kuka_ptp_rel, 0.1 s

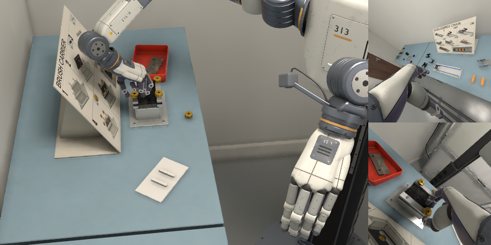R joints 71 99 -103 84 -66 93 23, 209 -605 958, 1 0 -100, -70 72 0, 31, tips 15 24 124, 23 70 126, 6 70 125, -10 40 66, -21 39 60. L joints 94 22 -66 87 59 -98 56, 630 68 1285, 0 0 -100, -100 0 0, 96, tips 15 12 123, 21 -106 124, 4 -106 125, -13 -107 122, -28 -104 102. Torso joints 806. Camera 1237 217 1998, -63 -40 -66, -52 85 -1

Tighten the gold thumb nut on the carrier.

R: PTP_REL {A1 -1.03, A2 0.00, A3 1.22, A4 3.83, A5 -6.34, A6 0.87, A7 -6.00}
L: PTP_REL {A1 0.00, A2 0.02, A3 0.01, A4 0.05, A5 0.01, A6 -0.02, A7 0.03}
